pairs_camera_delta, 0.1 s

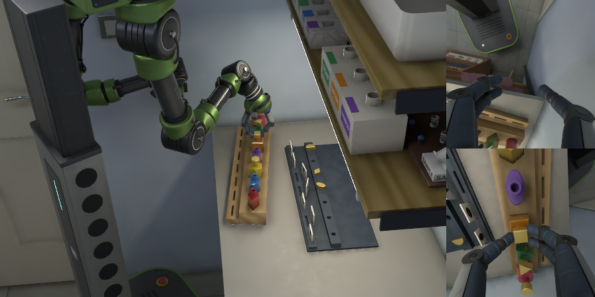R 117 -56 2084, 2 80 59, -99 -4 10, 17, tips 0 -17 144, 12 17 146, -12 17 146. L -158 -110 2159, 5 81 59, -19 -57 80, 60, tips 0 39 145, 12 -38 146, -12 -38 146. Base. Camera 2108, -5 -81 -59

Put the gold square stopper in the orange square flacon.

R: position x=+0 y=+2 z=+1 rotation rx=-0.7 ry=-0.1 rz=+0.3 grip=-15 thumb thumb_x=+0 thumb_y=+5 thumb_z=-1 index index_x=+0 index_y=-5 index_z=-1 middle middle_x=+0 middle_y=-5 middle_z=-1 | L: position x=+1 y=+0 z=+0 grip=+1 thumb thumb_x=+0 thumb_y=+1 thumb_z=+0 index index_x=+0 index_y=+0 index_z=+0 middle middle_x=+0 middle_y=+0 middle_z=+0 | base forward=+0 left=+0 turn_left=+0.0
